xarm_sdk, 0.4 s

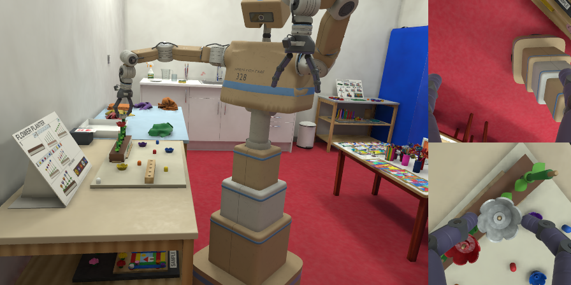R 363 -656 208, 1 -20 -98, -100 -7 0, 47, tips 0 -32 146, 0 31 147. L 416 379 475, 0 0 -100, 0 -100 0, 126, tips 0 75 146, 0 -74 147. Base. Camera 1336 860 562, -73 -63 -27, -67 74 5
right.set_servo_cartesian([363.4, -655.9, 207.6, 179.9, -11.4, -85.8])
right.set_gripper_position(316)
right.move_thumb(0.0, -32.2, 146.0)
right.move_index(0.0, 31.3, 146.5)
left.set_servo_cartesian([416.5, 379.3, 474.8, -180.0, 0.1, 0.0])
left.set_gripper_position(850)
left.move_thumb(0.0, 74.5, 146.0)
left.move_index(0.0, -74.1, 146.5)
base.move(0.0, 0.0, 0.0)

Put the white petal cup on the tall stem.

right.set_servo_cartesian([363.3, -655.7, 203.3, 179.9, -11.5, -85.8])
right.set_gripper_position(301)
right.move_thumb(0.0, -30.9, 145.5)
right.move_index(0.0, 29.9, 146.3)
left.set_servo_cartesian([416.5, 379.1, 474.8, -179.9, 0.1, 0.0])
